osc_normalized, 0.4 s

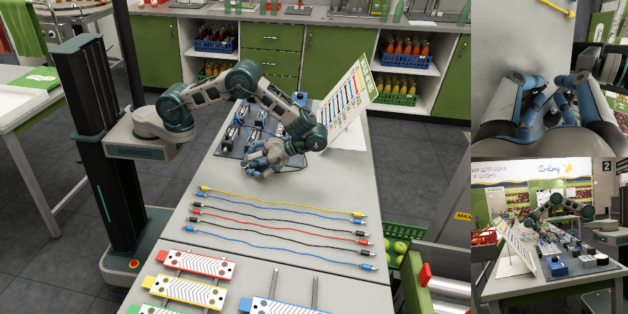R 459 -118 879, -82 9 -57, -32 75 58, 32, tips 0 -25 157, 25 0 158, 0 25 157, -25 0 158. Base. Camera 572 -1043 1584, -14 80 -59, 99 17 -1

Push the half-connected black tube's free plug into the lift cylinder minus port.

[0.003, 0.004, -0.057, 0.000, 0.000, 0.000, 0.70, 0.000, -0.005, 0.003, -0.027, 0.000, 0.000, 0.000, -0.027, 0.000, -0.001, 0.000, 0.002, 0.000, 0.000, 0.000]
